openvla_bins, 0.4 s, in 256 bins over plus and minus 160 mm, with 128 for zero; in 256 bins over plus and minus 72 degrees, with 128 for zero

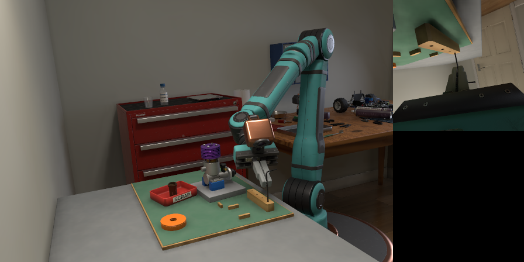R 169 122 810, 11 59 -80, 99 -9 7, 2. Camera 372, -8 -98 -20

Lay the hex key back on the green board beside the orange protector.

127 113 124 128 128 128 1
